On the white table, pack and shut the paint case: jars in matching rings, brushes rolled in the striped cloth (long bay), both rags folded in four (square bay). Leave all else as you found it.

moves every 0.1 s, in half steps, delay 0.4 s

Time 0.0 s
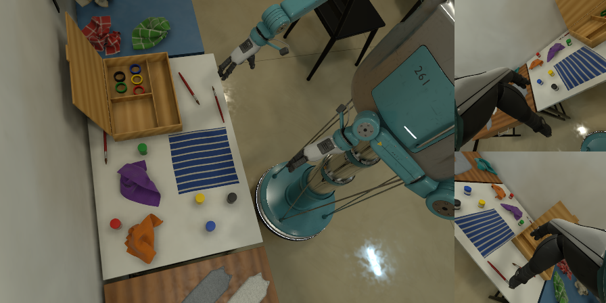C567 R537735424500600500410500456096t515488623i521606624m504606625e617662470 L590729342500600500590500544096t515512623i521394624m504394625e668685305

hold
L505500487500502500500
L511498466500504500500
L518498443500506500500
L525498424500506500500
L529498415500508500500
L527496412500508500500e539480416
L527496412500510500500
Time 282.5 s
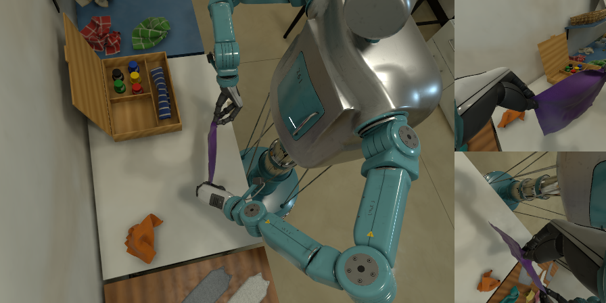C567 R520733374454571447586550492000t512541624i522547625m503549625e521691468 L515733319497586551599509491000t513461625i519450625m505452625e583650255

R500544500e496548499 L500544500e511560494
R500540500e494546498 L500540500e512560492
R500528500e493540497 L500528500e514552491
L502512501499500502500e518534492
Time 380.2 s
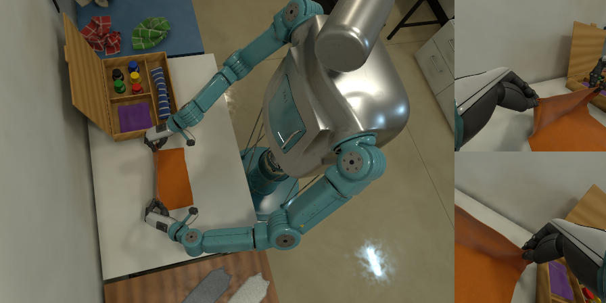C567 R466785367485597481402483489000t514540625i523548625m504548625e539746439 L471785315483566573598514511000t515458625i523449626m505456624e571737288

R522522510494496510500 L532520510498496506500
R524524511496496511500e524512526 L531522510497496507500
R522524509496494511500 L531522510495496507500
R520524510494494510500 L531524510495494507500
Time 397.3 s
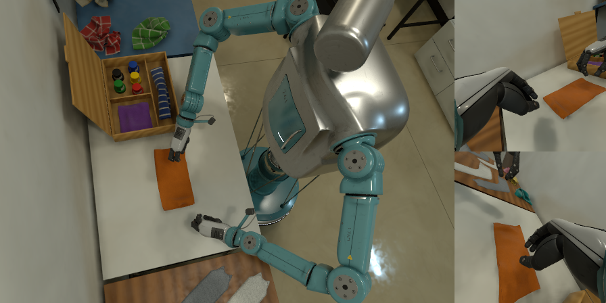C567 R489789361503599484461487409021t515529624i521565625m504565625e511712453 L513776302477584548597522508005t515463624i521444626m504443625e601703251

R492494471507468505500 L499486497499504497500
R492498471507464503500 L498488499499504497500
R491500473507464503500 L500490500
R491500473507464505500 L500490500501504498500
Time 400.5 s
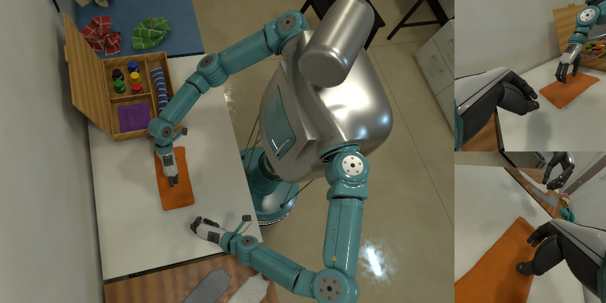C567 R483808349500600500523500403052t515514624i521580625m504581625e516744427 L513788301484585550598517503005t515463624i521444626m504443625e592706248

R502502501
hold
hold
R500508500
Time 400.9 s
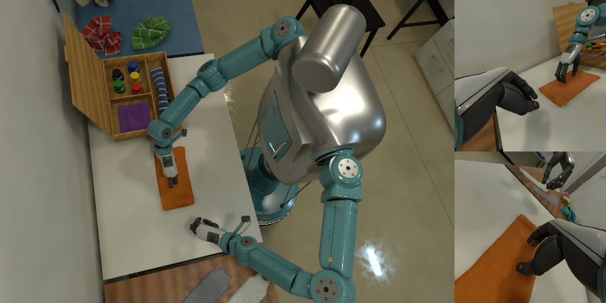C567 R483808349500600500523500403052t515514624i521580625m504581625e516749427 L513788301483585550598518503005t515463624i521444626m504443625e592707248

R502520501499500502500
R502520501
R501512503
hold
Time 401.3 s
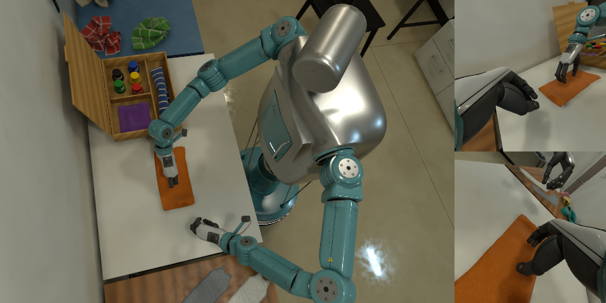C567 R482809349500600500523500403052t515514624i521580625m504581625e517749427 L513789301484585550598518503005t515463624i521444626m504443625e592707248

hold
hold
R500502500
R500504500
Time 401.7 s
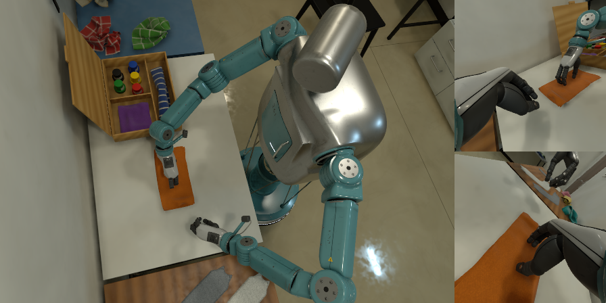C567 R483812350499600500523500403052t515514624i521580625m504581625e517750427 L513789301484585550598518503005t515463624i521444626m504443625e592707248

R500506500
R500506500
hold
R500502500
R500504500
Rm500500501
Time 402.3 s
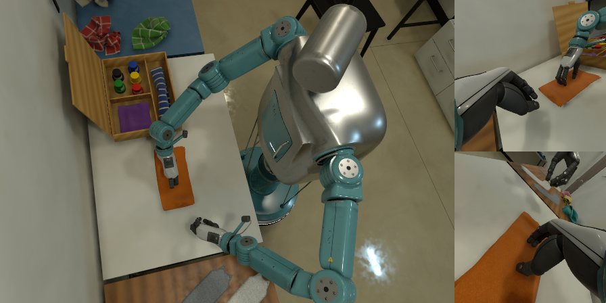C567 R483813350499600500523500403052t515514624i521580625m504581625e518750426 L513789301484585550598518503005t515463624i521444626m504443625e592707248

R500506500
Rt501500500i501500501
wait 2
Ri500501500
Rt500504500i500496500m500497500
Rt500505500i500495500m500495500
Rm500495500
Rt500505500i500494500m500495500
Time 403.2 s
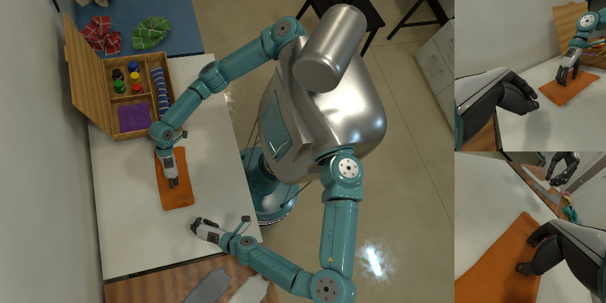C567 R482813349499600499523500403051t515513624i521579626m504579625e518750426 L513789301484585550598518503005t515463624i521444626m504443625e592707248

Rt500505500i500494500m500495500
R499506502i500494500m500495500
Rt500504500i500494500m500495500
Rt500505500i500493500m500495500
R501506503i500493500m500495500
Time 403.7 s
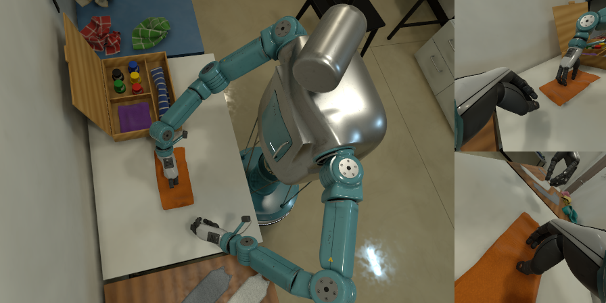C567 R482813349499600499523500403041t515517625i521574626m504574625e518750426 L513789301484585550598518503005t515463624i521444626m504443625e592707248

Rt500505500i500493500m500495500
Rt500505500i500493500m500495500
Rt500506500i500492499m500495500
Rt500506500i500492499m500495500
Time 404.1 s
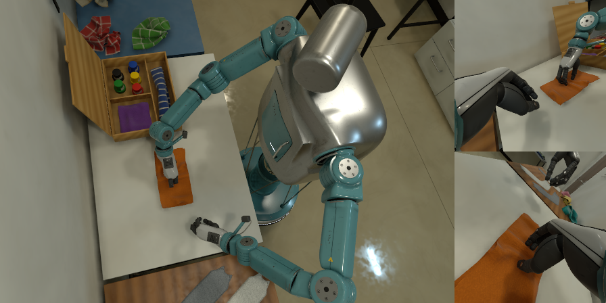C567 R482813349499600499523500403033t515521625i521569626m504568625e518750426 L513789301484585550598518503005t515463624i521444626m504443625e592707248

Rt500506500i500493500m500495500
Rt500507500i500494500m500495500
Rt500507500i500493500m500495500
Rt500507500i500492499m500494500
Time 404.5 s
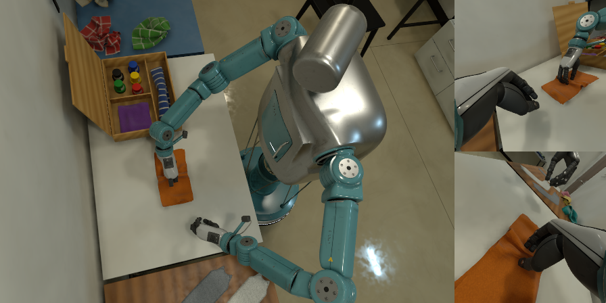C567 R482813349499600500523500403021t515525625i521561626m504562625e518750426 L513789301484585550598518503005t515463624i521444626m504443625e592707248

Rt500508499i500491498m500494499
Rt501509499i500491497m500494499
Rt501505499m500494499
Rt501503499
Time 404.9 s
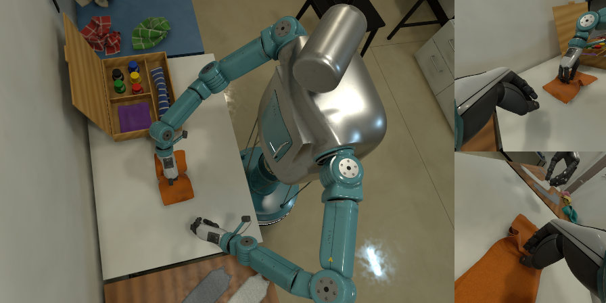C567 R482812349499600500523500403011t514530625i521556627m504557626e518750426 L513789301484585550598518503005t515463624i521444626m504443625e592707248

Ri499500500m500494499
Rt502510497i499497499m500498498
Rt502518495i498493497m500496497
Rt503524492i498488495m501494496
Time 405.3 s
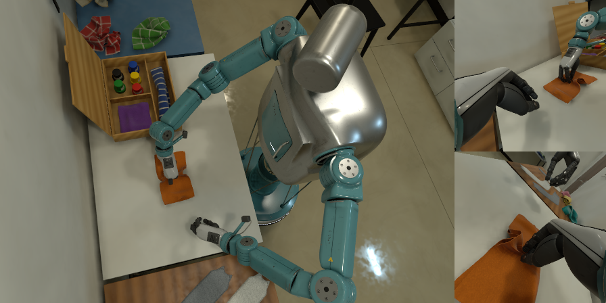C567 R482812349499600500523500403003t514533625i522549625m504552626e518750426 L513789301484585550598518503005t515463624i521444626m504443625e592707248

Rt503524491i498487494
hold
hold
Rt504523492
hold
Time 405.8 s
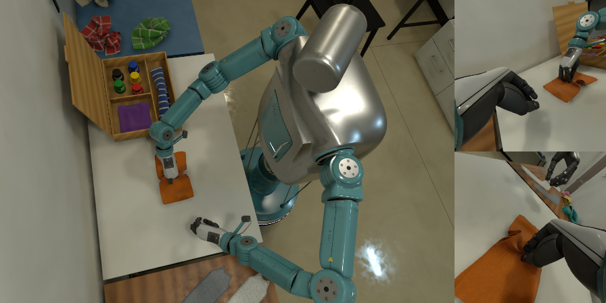C567 R482812349499600500523500403001t514535625i520550625m505552625e518750426 L513789301484585550598518503005t515463624i521444626m504443625e592707248

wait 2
R499502502
R499494502
R499486502
R500480500
R500476500
